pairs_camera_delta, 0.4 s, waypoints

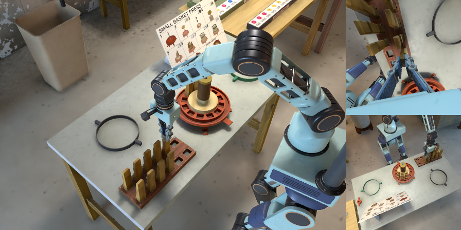R -26 78 1297, 1 65 76, -75 -50 43, 11. Base. Camera 1176, -1 -65 -76

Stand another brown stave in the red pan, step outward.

position x=+0 y=-18 z=-21 grip=-11
